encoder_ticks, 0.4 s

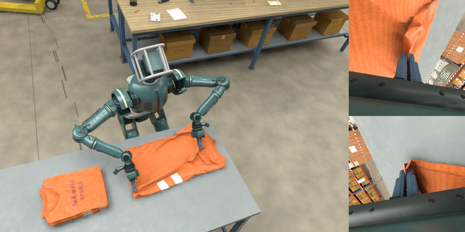R joints 78 75 -96 117 -147 55 -15, 518 -369 848, 71 -14 -69, -67 14 -73, 3. L joints 113 44 -126 127 -136 55 1, 483 141 884, 65 -14 -75, 73 -15 67, 4. Torso joints 314. Base. Camera 1178 -677 2407, -50 41 -76, 54 84 9
2938,2906,956,3381,373,2671,1883,3,3328,2547,613,3494,498,2675,2063,4,314,0,0,2048

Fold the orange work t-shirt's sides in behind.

2896,2905,944,3385,255,2649,1964,1,3215,2583,630,3556,324,2744,2134,1,313,0,0,2048
